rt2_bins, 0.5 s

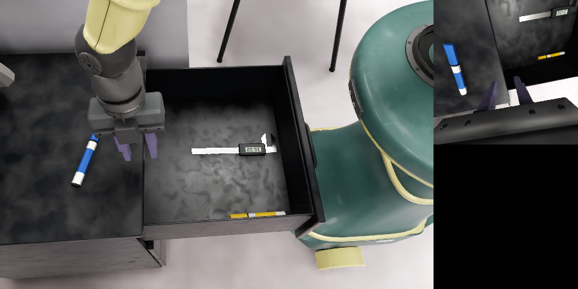R 548 45 237, -5 23 -97, -100 -4 4, 36. Camera 458 307 803, -8 -43 -90, -100 8 5

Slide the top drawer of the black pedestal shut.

0 62 145 122 108 144 194 172
